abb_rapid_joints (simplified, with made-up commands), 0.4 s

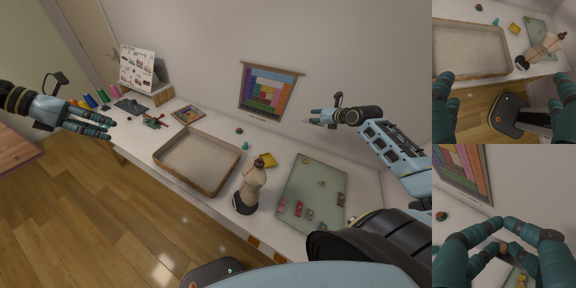R joints -21 68 31 87 65 -42 94, 523 -648 291, 78 -24 -58, -29 -96 0, 0, tips 19 -7 131, 19 6 130, -19 11 131, -19 -13 131. L joints 74 51 -49 84 -64 90 -109, 523 174 435, 2 -74 -68, -82 -40 41, 112, tips 19 66 131, 19 -66 131, -19 -66 131, -19 66 131. Torso joints 778. Base. Camera 129 -26 698, 65 -21 -73, -31 -95 0
T_ROB_R: MoveAbsJ [-20.8,68.1,30.6,86.9,65.5,-42.1,94.4], v10, fine, tool0;
T_ROB_R: g_MoveTo 0.0;
T_ROB_R: Set_thumb [18.6,-7.0,130.6];
T_ROB_R: Set_index [18.6,6.2,130.1];
T_ROB_R: Set_middle [-18.6,11.4,131.2];
T_ROB_R: Set_ring [-18.6,-12.9,130.8];
T_ROB_L: MoveAbsJ [74.4,50.8,-49.1,84.2,-63.5,89.8,-108.5], v10, fine, tool0;
T_ROB_L: g_MoveTo 111.7;
T_ROB_L: Set_thumb [18.6,66.1,131.0];
T_ROB_L: Set_index [18.6,-66.1,131.0];
T_ROB_L: Set_middle [-18.6,-66.1,131.0];
T_ROB_L: Set_ring [-18.6,66.2,131.0];
Set_torso [778.3];
Set_base [0.0,0.0,0.0];

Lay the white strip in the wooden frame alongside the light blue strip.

T_ROB_R: MoveAbsJ [-11.6,85.7,15.0,85.9,75.1,-38.9,102.7], v300, fine, tool0;
T_ROB_R: Set_thumb [18.6,-5.3,130.0];
T_ROB_R: Set_index [18.6,3.5,128.9];
T_ROB_R: Set_middle [-18.6,6.1,129.1];
T_ROB_R: Set_ring [-18.6,-7.2,128.9];
T_ROB_L: MoveAbsJ [74.2,50.9,-49.1,84.4,-63.5,89.7,-108.6], v10, fine, tool0;
Set_base [0.1,0.0,0.0];
